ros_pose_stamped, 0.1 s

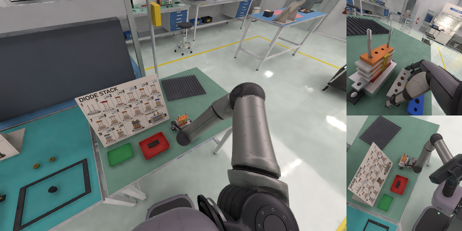R 465 -229 27, 46 8 -88, 20 -98 1, 60, tips 13 -11 103, 13 88 104, 6 36 62, -9 34 55. Base. Head -18 52. Camera 123 -25 673, 58 -19 -79, -31 -95 0
pose: {position: {x: 0.4651, y: -0.2286, z: 0.0274}, orientation: {x: -0.966, y: -0.097, z: -0.240, w: 0.018}}
gripper: {position: 0.0602}
thumb: {thumb_x: 0.0129, thumb_y: -0.0106, thumb_z: 0.1030}
index: {index_x: 0.0129, index_y: 0.0879, index_z: 0.1042}
middle: {middle_x: 0.0057, middle_y: 0.0365, middle_z: 0.0621}
ring: {ring_x: -0.0085, ring_y: 0.0341, ring_z: 0.0550}
base: {forward: 0.0000, left: 0.0000, turn_left: 0.000}
head: {pan: -0.315, tilt: 0.908}

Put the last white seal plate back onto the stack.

pose: {position: {x: 0.4651, y: -0.2290, z: 0.0254}, orientation: {x: -0.966, y: -0.098, z: -0.239, w: 0.019}}
gripper: {position: 0.0603}
thumb: {thumb_x: 0.0129, thumb_y: -0.0111, thumb_z: 0.1030}
index: {index_x: 0.0131, index_y: 0.0888, index_z: 0.1038}
middle: {middle_x: 0.0057, middle_y: 0.0363, middle_z: 0.0615}
ring: {ring_x: -0.0086, ring_y: 0.0341, ring_z: 0.0551}
head: {pan: -0.314, tilt: 0.905}
